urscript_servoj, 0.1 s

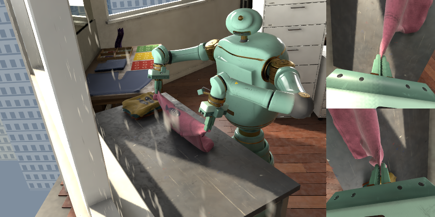R joints 76 54 -52 120 122 -123 9, 473 -235 1029, 24 14 -96, 97 1 24, 5. L joints 96 58 -77 119 119 -106 3, 474 230 1028, 23 -13 -97, -97 1 -23, 4. Torso joints 301. Base. Camera 1080 1063 1676, -39 -80 -47, -88 47 -8
servoj([1.3273, 0.9462, -0.9134, 2.0883, 2.1228, -2.1392, 0.1642]) # right
rq_move(243) # right
servoj([1.6721, 1.0086, -1.3437, 2.0762, 2.0772, -1.8420, 0.0496]) # left
rq_move(247) # left
set_torso([0.301])
set_base([0.000, 0.000, 0.0000])

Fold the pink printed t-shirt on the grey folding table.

servoj([1.2797, 0.8921, -0.9139, 2.0078, 2.0173, -2.1202, 0.1010]) # right
rq_move(239) # right
servoj([1.6221, 0.9570, -1.3518, 1.9910, 1.9947, -1.8168, 0.0043]) # left
rq_move(253) # left
